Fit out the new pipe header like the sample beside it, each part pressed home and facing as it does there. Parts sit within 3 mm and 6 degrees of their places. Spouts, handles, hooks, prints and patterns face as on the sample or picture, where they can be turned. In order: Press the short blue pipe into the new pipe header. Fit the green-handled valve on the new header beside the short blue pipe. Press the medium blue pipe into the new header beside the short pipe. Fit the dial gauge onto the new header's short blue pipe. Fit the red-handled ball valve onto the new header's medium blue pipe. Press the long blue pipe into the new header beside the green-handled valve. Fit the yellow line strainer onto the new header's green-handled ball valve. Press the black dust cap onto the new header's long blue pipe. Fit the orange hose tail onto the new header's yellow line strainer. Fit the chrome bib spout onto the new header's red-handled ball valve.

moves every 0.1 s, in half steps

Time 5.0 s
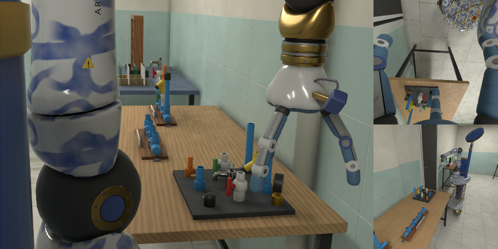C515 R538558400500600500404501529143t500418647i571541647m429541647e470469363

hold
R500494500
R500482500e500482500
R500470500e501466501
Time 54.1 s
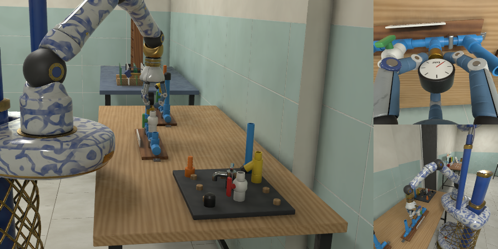C515 R472592672498600502541499591029t500475646i521513647m484509644e445491605

R500422500t500492499i508504499m490506501
R504402493t500487499i511504498m484509502
R520424459t500483499i514505498m482511502
R537462427t500489501i510505500
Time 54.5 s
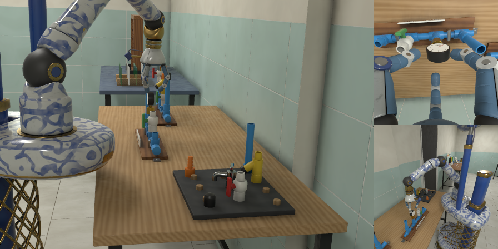C515 R473575669499600502541498591060t500460646i533519646m470517646e442484599

R543488409t500497501i504502501
R545500404499502499500t500502501
R548508404i499500500
R545510404
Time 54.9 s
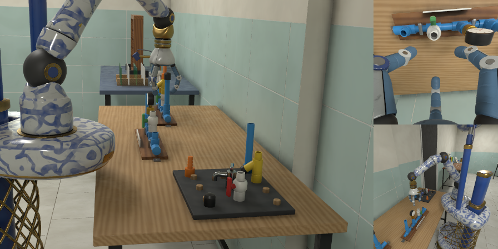C515 R483575648499600502542498591070t500457647i538522647m464521646e442477586

R545512404
R545514404
R546516406497502500500
R546514406
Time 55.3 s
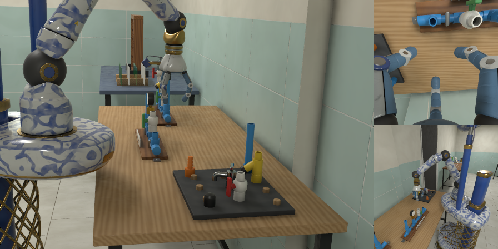C515 R492578627499600502542499591070t500457647i537522646m464521646e443474577

R545514404499502499500
R543514406
R546514406
R546516406
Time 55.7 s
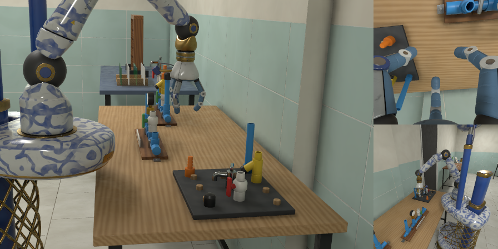C515 R502581606499600502543499590070t500457647i537522646m464521646e445474569

R545516404499502499500
R543514406
R545514407
R546514406
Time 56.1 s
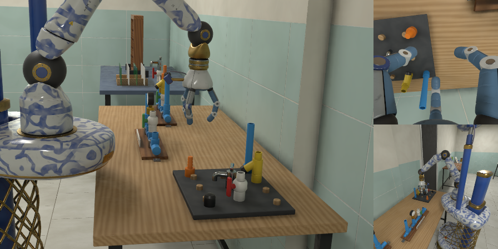C515 R512585585499600501543499590070t500457647i537522646m464521646e450475562

R545514404
R543516406499502499500
R545514407e526518473
R546516406e528522471
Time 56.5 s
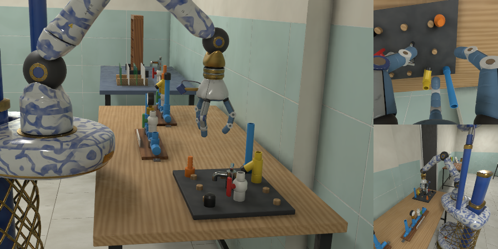C515 R521588564499600501544500590070t500457647i537522646m464521646e456479555

R545516407
R545518404500502497500
R545520407
R543522409
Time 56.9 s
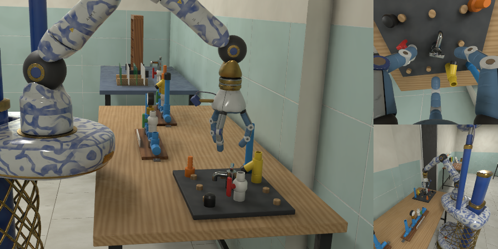C515 R531592544500600501545499589070t500457647i537522646m464521646e463485546

R541528414
R534532427499502499500
R522532454
R509528479
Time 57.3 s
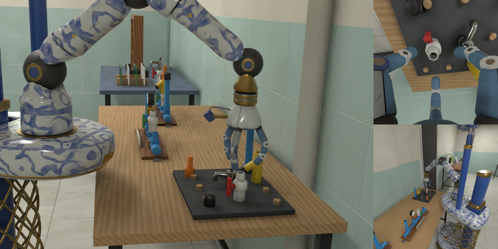C515 R538598528499600501545499589070t500457647i537522646m464521646e469494539

R503516494
hold
hold
R500500500
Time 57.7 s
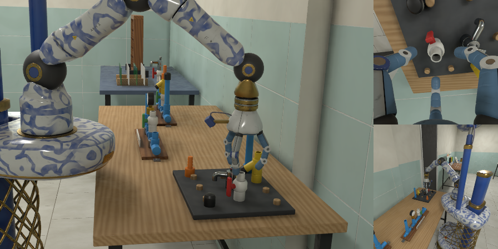C515 R538601527500600500545500589070t500457647i537522646m464521646e470495538

R500504500t500503500i498499500m502499500
R497516500t500508500i493496500m507496500
R497530500499500499500t500512500i490494500m510494500
R499532501t500512500i490494500m510494500
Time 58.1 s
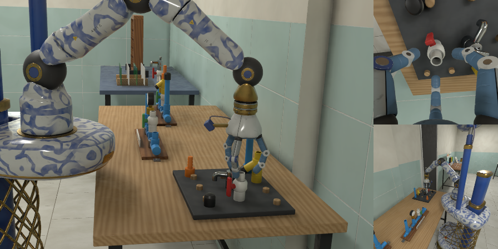C515 R538604527500600500545500589057t500464647i532518646m469518646e471496538

R499526501t500512500i490494500m510494500
R500514500t500512500i490494500m510494500
R500506500t500512500i490494500m510494500
Rt500506500i491495500m506497500
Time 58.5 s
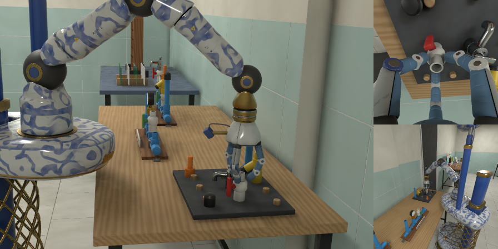C515 R538608527500600500545500589028t500480647i520512647m481511646e472498538

Rt500504500i496497500m504498500
Rt500503499i497498499m503498499
Rt500511495i489494494m512493494
Rt500516492i482490489m518490489
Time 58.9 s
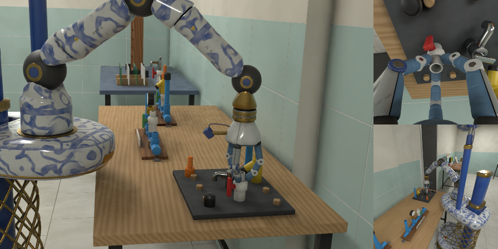C515 R538608528501600500545500589019t500484646i515509646m485509646e472498538

R500496500t500513494i484491491m516491491
R500486500
R500472500t500511495
R497450503m515491492
